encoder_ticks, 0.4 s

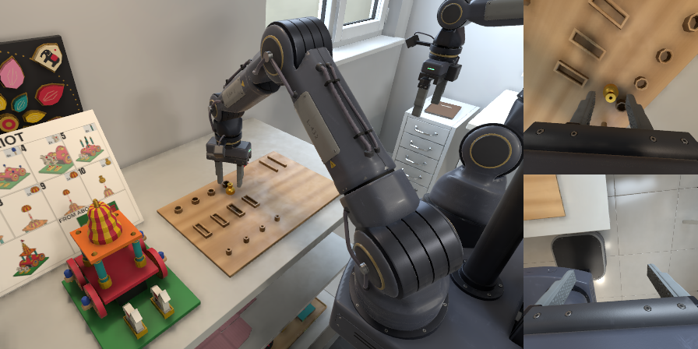R joints -5 -20 -10 121 -24 78 0, 251 -320 262, 0 0 -100, 0 -100 0, 110. L joints -24 59 -21 74 -2 54 134, 570 95 53, 0 0 -100, 86 51 0, 46. Torso joints 485. Base. Camera -23 580 600, 57 -59 -57, -71 -71 3
1992,1817,1931,3427,1774,2933,2048,110,1777,2714,1808,2889,2024,2657,3567,46,485,0,0,2048

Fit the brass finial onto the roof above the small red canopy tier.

1992,1816,1931,3427,1774,2933,2048,110,1790,2748,1810,2892,2029,2618,3564,46,485,0,0,2048
